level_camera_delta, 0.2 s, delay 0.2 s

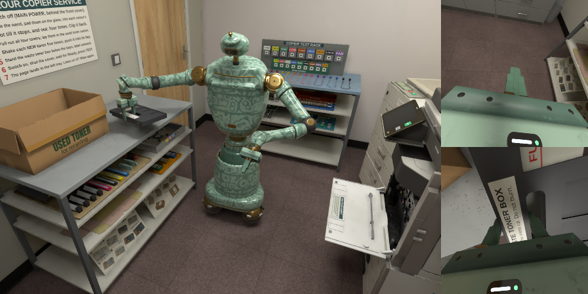R -547 676 1513, -1 100 -5, 61 5 79, 54. L 122 845 1193, -45 60 -67, -83 0 56, 0. Base. Camera 1629, 0 50 86, 100 0 0

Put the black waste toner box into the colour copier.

R572482431490505505490 L501500500500500500501 B500500500
